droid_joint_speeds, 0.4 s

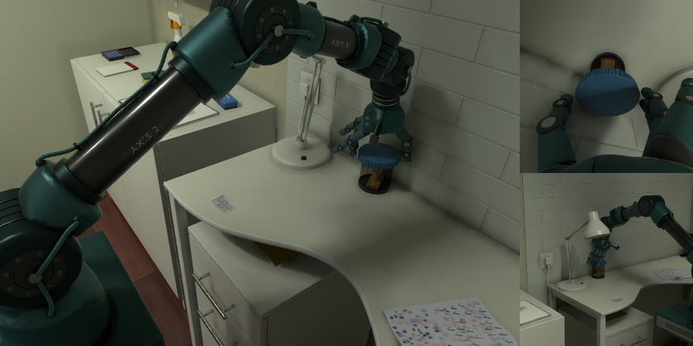R joints 2 52 66 -9 50 -116, 791 17 107, 22 9 -97, -52 85 -4, 109, tips 0 -64 146, 35 104 128, 12 63 148, -12 64 147, -35 103 129. Camera 47 -533 628, 47 68 -56, 82 -57 0

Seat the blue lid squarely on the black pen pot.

[0.00, -0.17, 0.07, -0.02, 0.10, 0.02, 0.10, 0.000, 0.000, -0.002, 0.000, 0.000, 0.000, 0.000, 0.003, -0.001, 0.000, 0.000, 0.000, 0.000, 0.000, 0.000]
